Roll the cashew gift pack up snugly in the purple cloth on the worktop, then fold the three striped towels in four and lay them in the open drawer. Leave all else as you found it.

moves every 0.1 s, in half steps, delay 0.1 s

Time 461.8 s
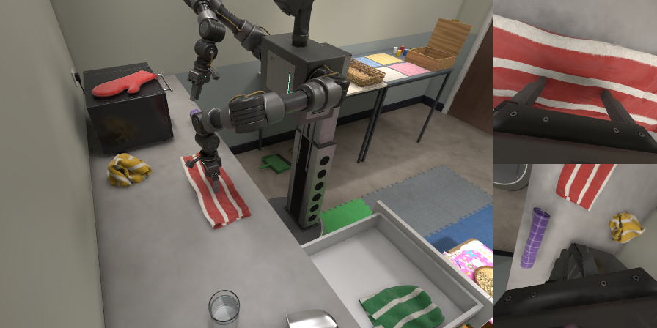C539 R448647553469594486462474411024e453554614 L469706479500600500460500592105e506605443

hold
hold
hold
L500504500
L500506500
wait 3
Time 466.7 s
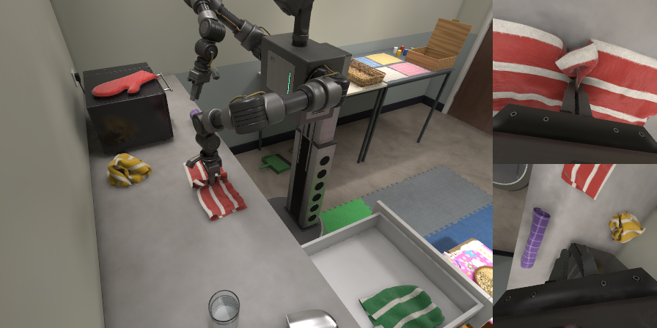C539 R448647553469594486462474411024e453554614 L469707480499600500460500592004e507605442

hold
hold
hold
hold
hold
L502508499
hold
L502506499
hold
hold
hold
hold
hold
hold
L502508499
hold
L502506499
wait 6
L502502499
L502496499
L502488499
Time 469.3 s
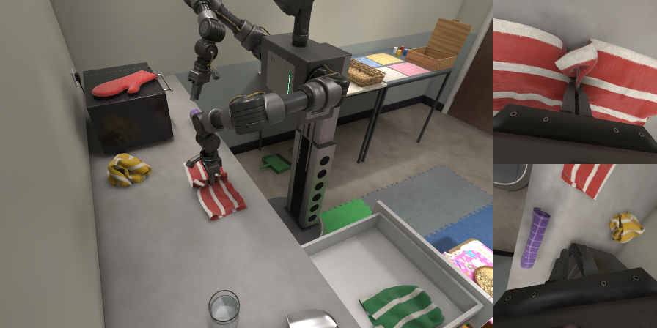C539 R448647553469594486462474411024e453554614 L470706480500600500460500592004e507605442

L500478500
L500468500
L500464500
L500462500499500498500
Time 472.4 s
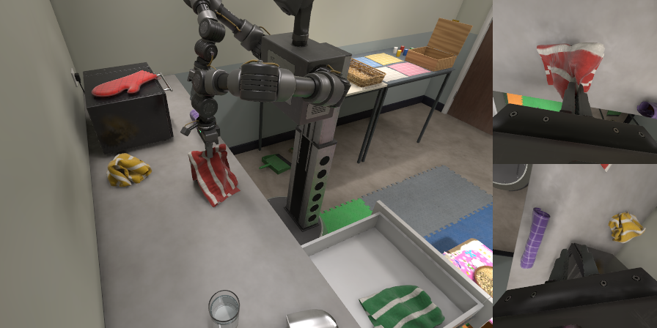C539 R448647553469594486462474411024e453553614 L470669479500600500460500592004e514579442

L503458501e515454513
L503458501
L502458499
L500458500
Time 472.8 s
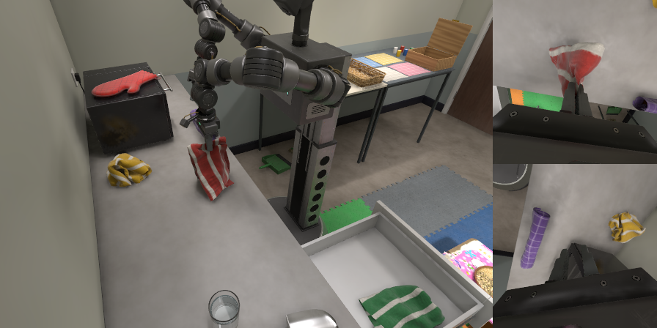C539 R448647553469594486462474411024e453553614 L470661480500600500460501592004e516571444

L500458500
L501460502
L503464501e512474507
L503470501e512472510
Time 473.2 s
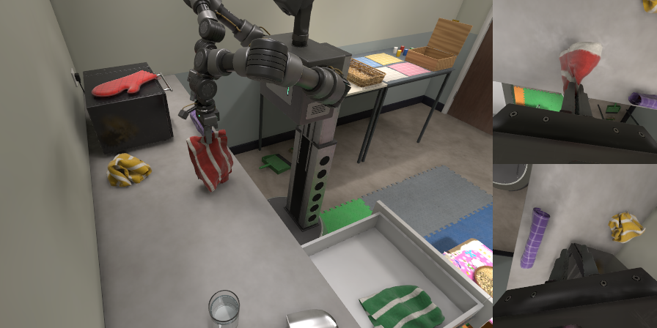C539 R448647552469594486462474411024e453553614 L470653480500600500460500592004e519566445

L501478502e511472513
L501486502e508478512
L500492500
hold
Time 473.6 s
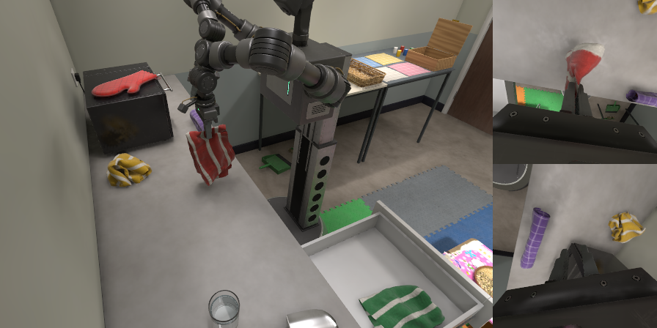C539 R448647553469594486462474411024e453553614 L471648480500600500460501592004e521561447

L500498500
hold
hold
hold
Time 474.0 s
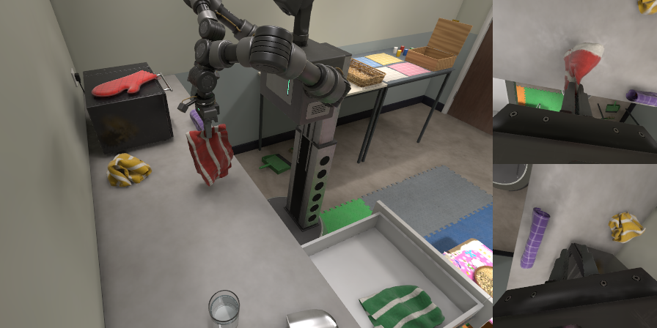C539 R448647553469594486462474411024e453553614 L471648480501600500460501592004e521560448

hold
hold
hold
hold
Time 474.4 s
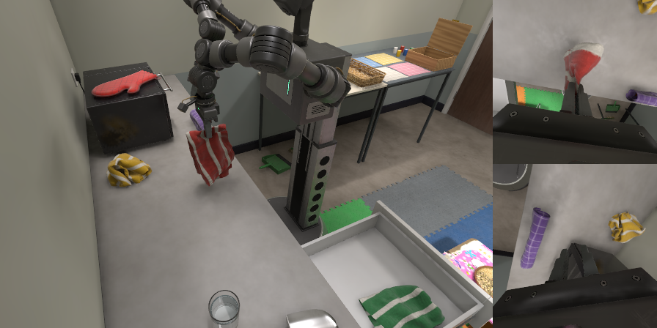C539 R448647553469594486462474411024e453553614 L471648480501600500460501592004e521560448

hold
hold
hold
hold
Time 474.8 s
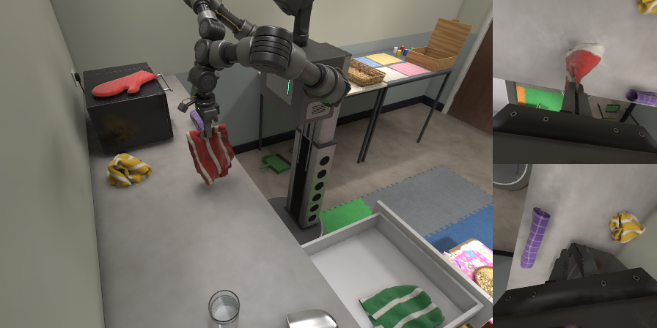C539 R448647553469594486462474411024e453553614 L471648480501600500460501592004e521560448

hold
hold
B500500506
B500500517
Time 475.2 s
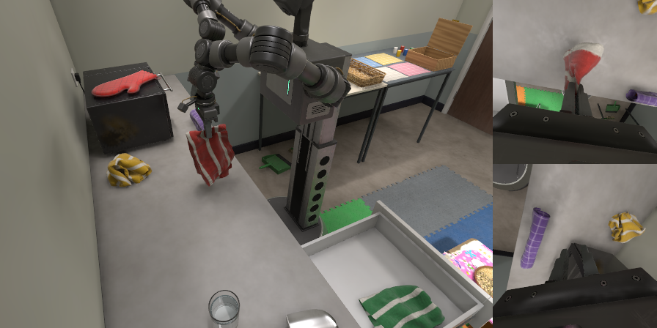C539 R448647553469594486462474411024e453553614 L471648480501600500460501592004e521560448

B500500531
R502498495 L502500495 B500500544
L504500494 B500500555
B500500563
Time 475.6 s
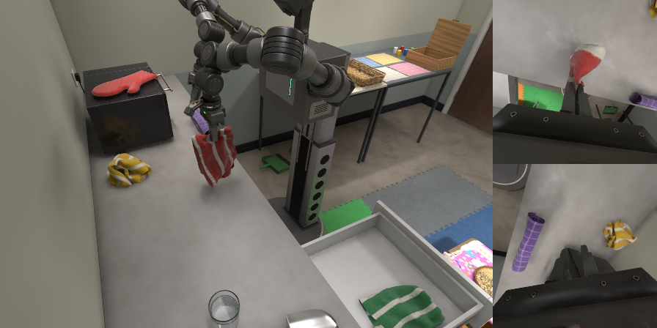C539 R448647545470594484467474409024e449553604 L476648474501600499454501589004e531560444

L504500498 B500500569
R502500499 B500500572
B500500573
B500500573
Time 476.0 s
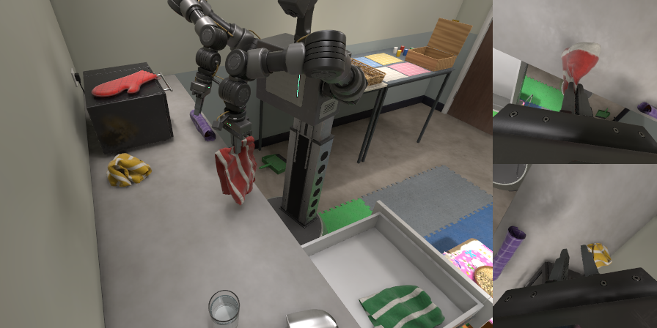C539 R457647517475594478489474404024e444553578 L500648454501600500435501576004e557561438

B500500568
B500500564
B500500555
B500500544
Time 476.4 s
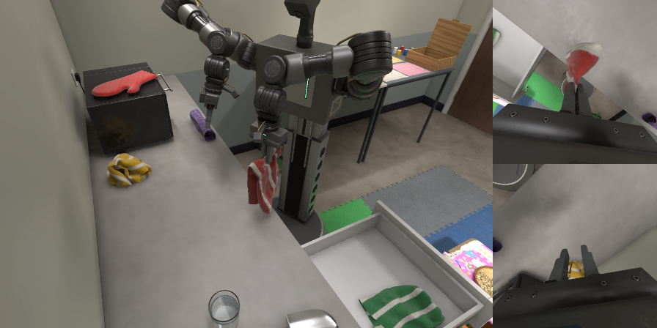C539 R470647494480594473509474404024e444553550 L525648442501600500421500561004e585561438

R498500505 B500500532
B500500519
L495498503
R496500502
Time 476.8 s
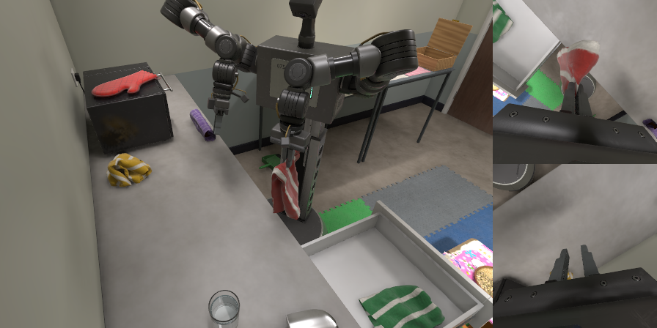C539 R477647484483594471519474405024e446553537 L538648438500600500415500553004e598561440

hold
hold
hold
hold
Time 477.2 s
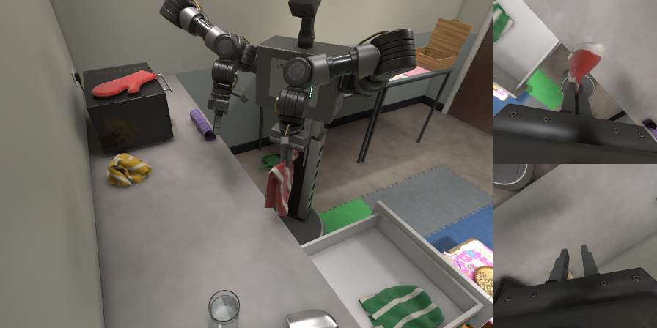C539 R477647484483594471519474405024e446553537 L537648438501600500415501552004e598560440

hold
hold
hold
hold
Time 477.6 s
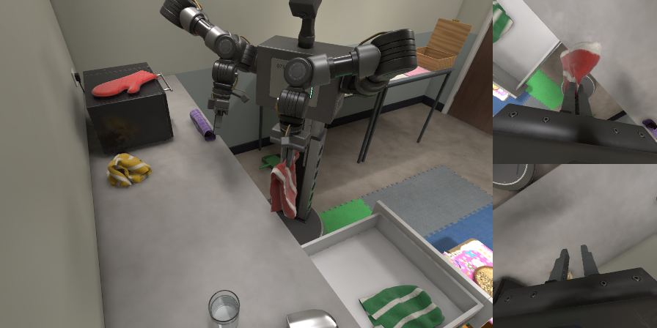C539 R477647484483594471519474405024e446553537 L538648438501600500415501552004e598560440

hold
hold
hold
hold
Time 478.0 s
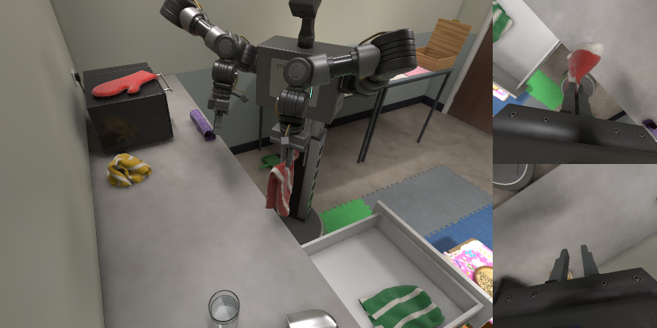C539 R477647484483594471519474405024e446553537 L538648438501600500415501552004e598560440

hold
hold
hold
hold
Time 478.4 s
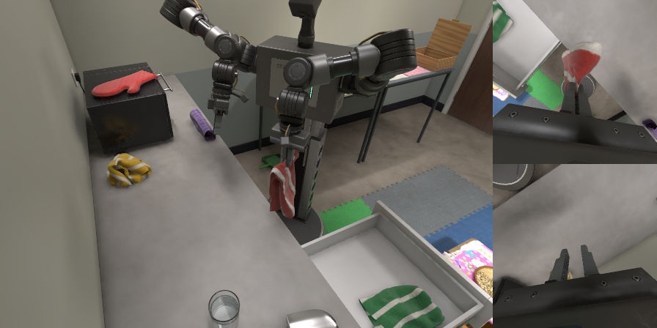C539 R477647484483594471519474405024e446553537 L538648438501600500415501552004e598560440

hold
hold
hold
hold
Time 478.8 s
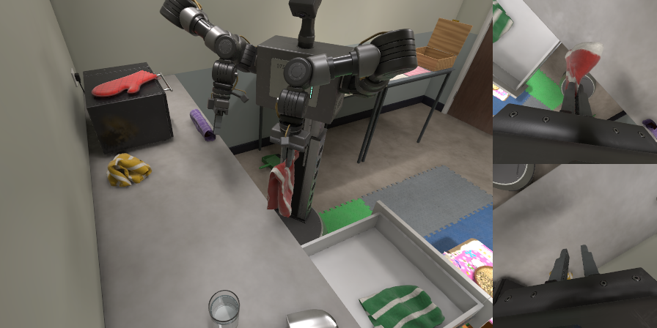C539 R477647484483594471519474405024e446553537 L538648438501600500415501552004e598560440

hold
hold
hold
hold
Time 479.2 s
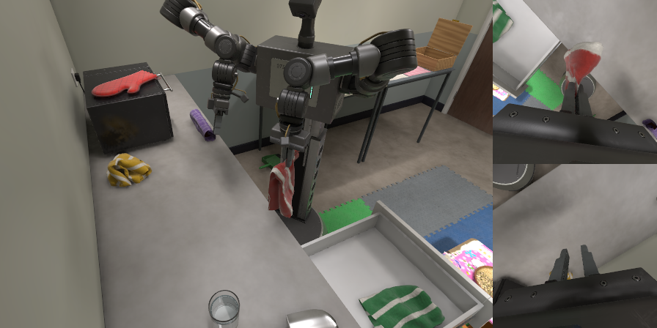C539 R477647484483594471519474405024e446553537 L538648438501600500415501552004e598560440

hold
hold
hold
hold
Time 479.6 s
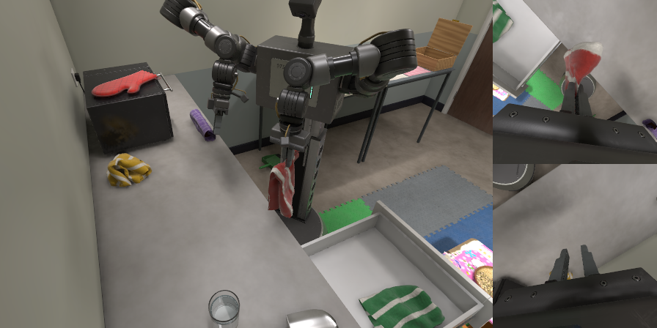C539 R477647484483594471519474405024e446553537 L538648438501600500415501552004e598560440

hold
hold
hold
hold
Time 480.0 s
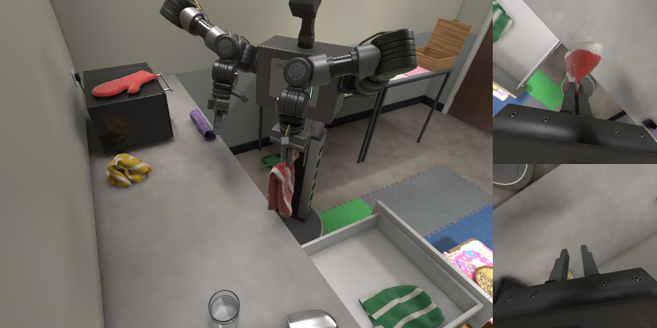C539 R477647484483594471519474405024e446553537 L538648438501600500415501552004e598560440

hold
hold
hold
hold
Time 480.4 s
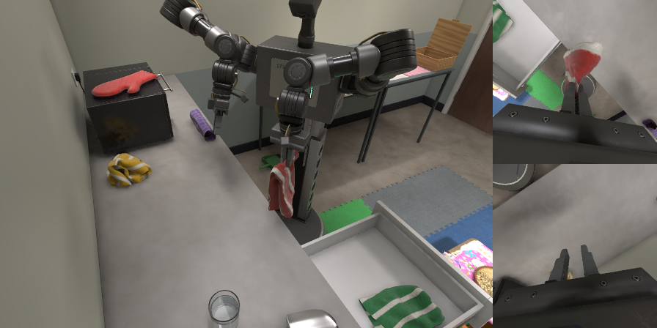C539 R477647484483594471519474405024e446553537 L538648438501600500415501552004e598560440

hold
hold
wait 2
L505500502501502502500
L513502503503504501500
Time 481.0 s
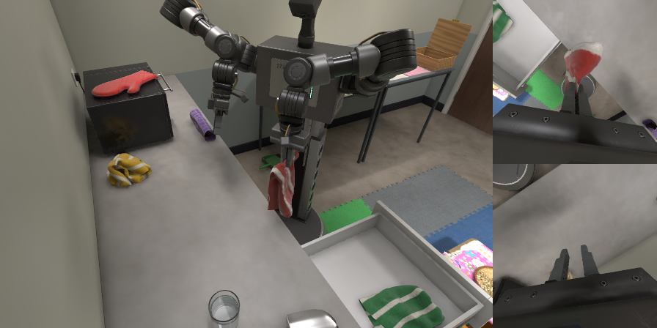C539 R477647484483594471519474405024e446553537 L538648438501600500415501552004e598560440

L520504504504506503500
L527506505504506503500
L534508506504508504500
L541508506506512504500
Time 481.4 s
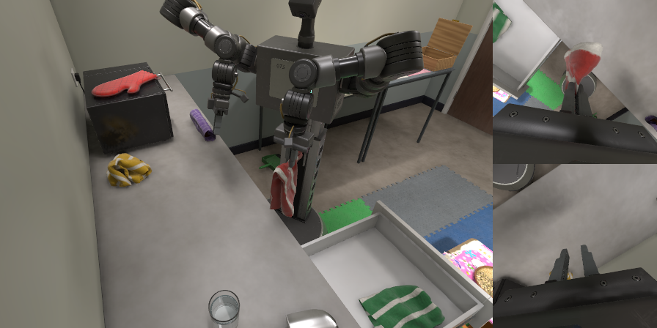C539 R477647484483594471519474405024e446553537 L541649438499600502417498555004e602561439

L548510507509514505500
L554510509510516506500
L558512509510516506500
L558512509510516506500
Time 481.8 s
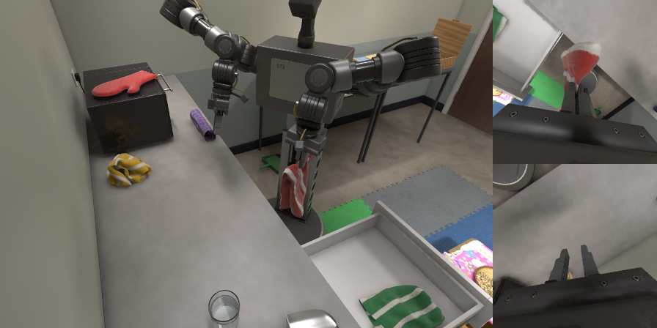C539 R477647484483594471519474405024e446554537 L549650440497600506421493561004e613564436

L556512510510516506500
L556512510510516506500
L556512510510516506500
L556514510510516506500e566516503
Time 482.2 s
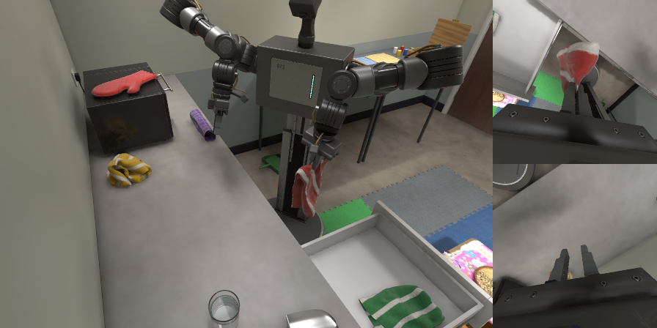C539 R477647484483594471519474405024e446554537 L562653442493599514430485570004e627568434

L555518513507514505500
L553520516505512506500
L551524517504512504500
L549526518504512504500
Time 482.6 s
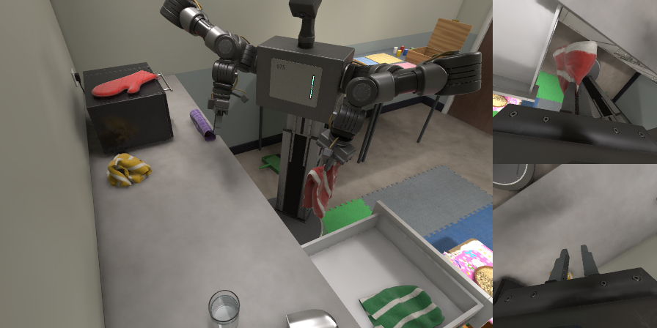C539 R477647484483594471519474405024e446554538 L573656444490597520438478576004e640572435

L549528518504512504500
L550526520504510504500
L552526519504510504500
L551526517505512506500
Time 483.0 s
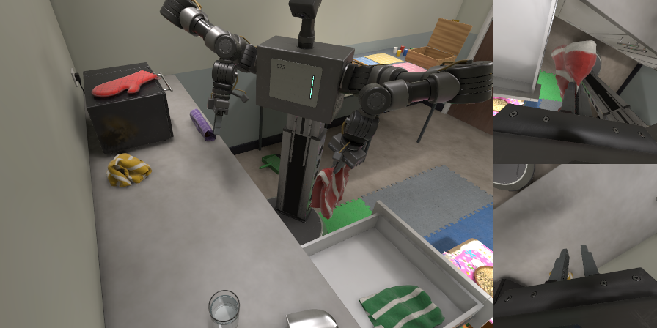C539 R477647484483594471519474405024e446554538 L582662448488596524445474579004e651577435

L551526517505512506500
L549526518504512504500
L550526520504510504500
L549526518504510504500
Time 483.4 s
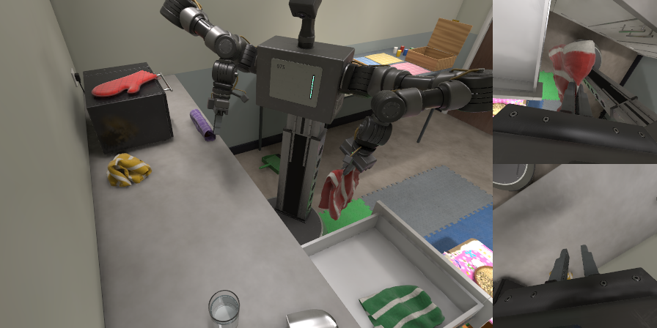C539 R477647484483594471519474405024e446554538 L593667451486595528453469583004e662584438

L549530518504510504500
L545534518502508504500
L539540516
L534544514
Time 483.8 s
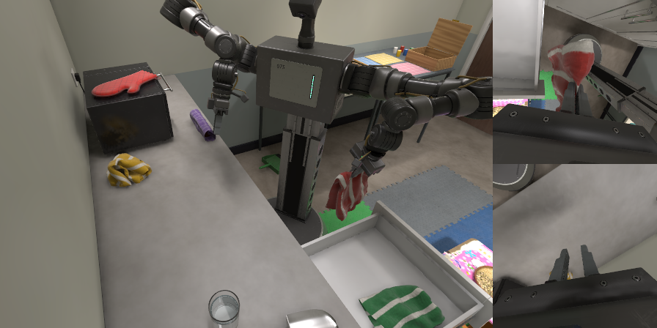C539 R477647484483594471519474405024e446554538 L602673455485594531459466585004e672592442

L529548513
L522550509
L513550505e506538499
L506546499e500538496
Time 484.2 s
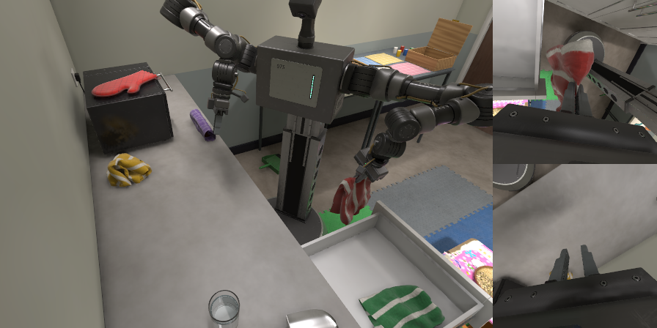C539 R477647484483594471519474405024e446554538 L608683457485594531460466585004e677598444

L503540496e497528495
L503532496
L501522497
L499514498
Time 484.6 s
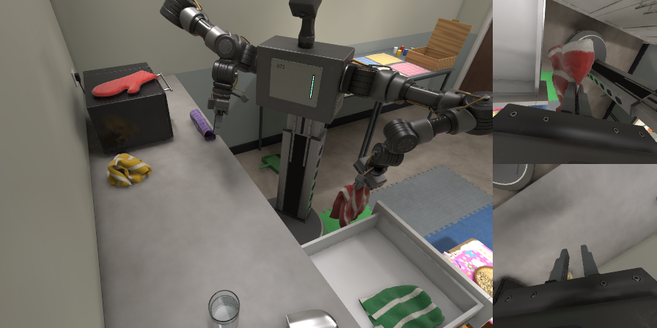C539 R477647484483594471519474405024e446553537 L609691457485594531460466585004e676604443

L500508500
hold
hold
hold
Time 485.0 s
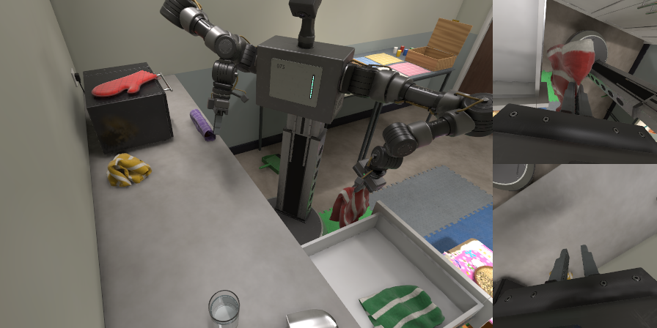C539 R477647484483594471519474405024e446554537 L609693456485594531460466585004e676605443

hold
hold
hold
hold
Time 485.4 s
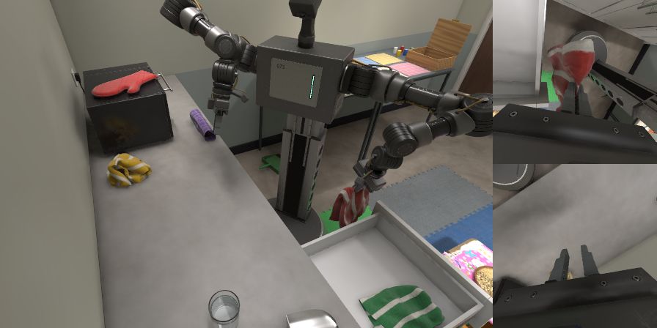C539 R477647484483594471519474405024e446554537 L609693456485594531460466585004e676605443

hold
hold
hold
L499500494
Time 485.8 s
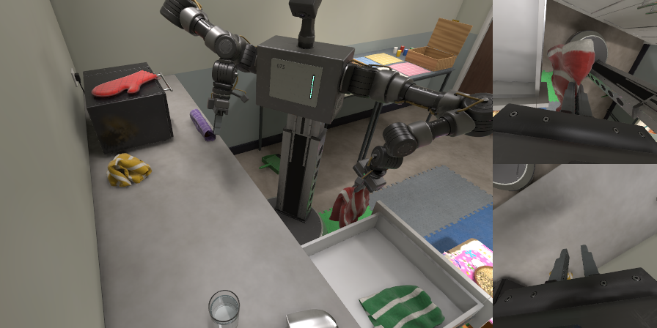C539 R477647484483594471519474405024e446554537 L609693456485594531460466585004e676605443

L500500487
L502502477
L502504468
L504504458
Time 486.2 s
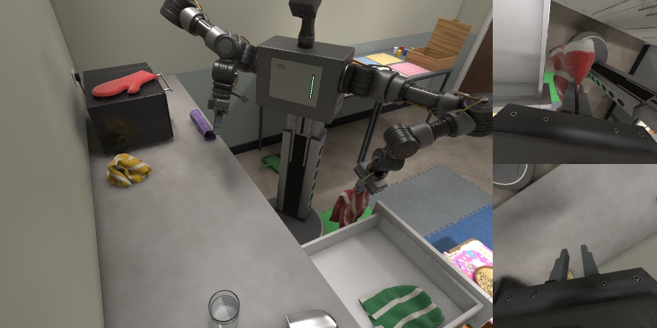C539 R477647484483594471519474405024e446554537 L610694453485594531460466585004e676605443

L505504451
L504504449
L504506449
L503506447
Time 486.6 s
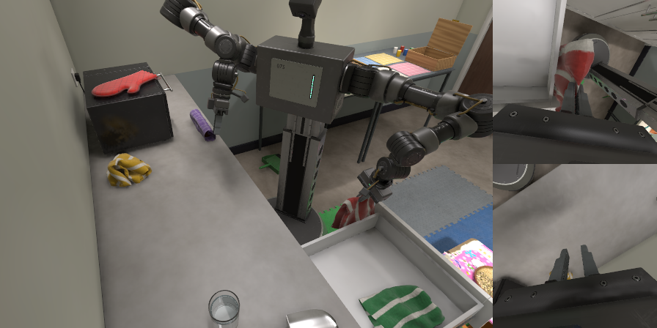C539 R477647484483594471519474405024e446554537 L610695443485594531460466585004e674605441

L505506446
L506508448
L509512451
L515516454
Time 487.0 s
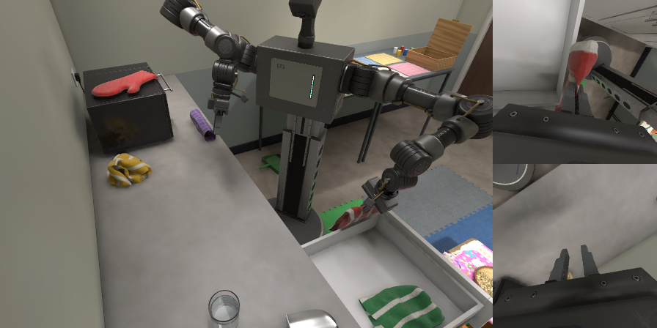C539 R477647484483594471519474405024e446554537 L611696434485594531460466585004e671605439

L519520457
L522522458
L520524459
L521524456
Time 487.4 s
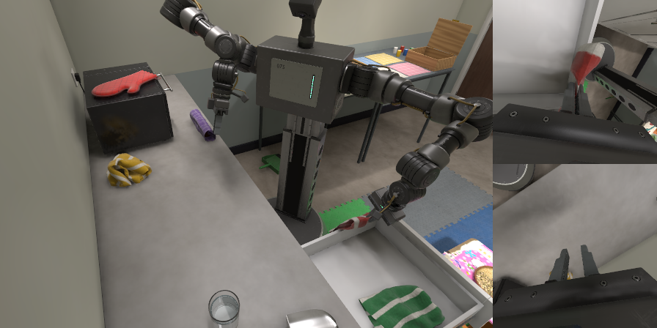C539 R477647484483594471519474405024e446554537 L615700424485594531460466585004e669606437

L519524457
L519524457
L520524459
L521526461e483520488
